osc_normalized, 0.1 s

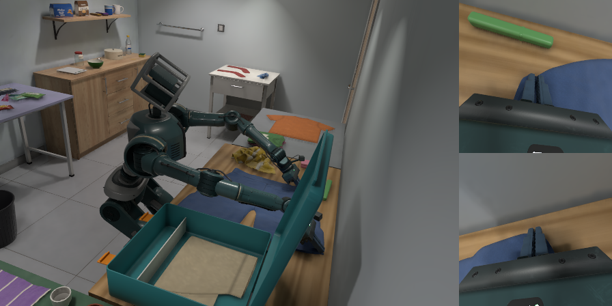R 768 -383 798, 69 -18 -70, -26 -97 -1, 3. L 741 27 799, 69 -19 -70, -26 -96 0, 6. Base. Camera 444 -1381 1646, -5 89 -45, 99 10 9

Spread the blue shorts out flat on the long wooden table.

[-0.011, 0.003, 0.058, 0.000, 0.000, 0.000, 0.91, -0.004, 0.004, 0.040, 0.000, 0.000, 0.000, 0.87, 0.000, 0.000, 0.000]
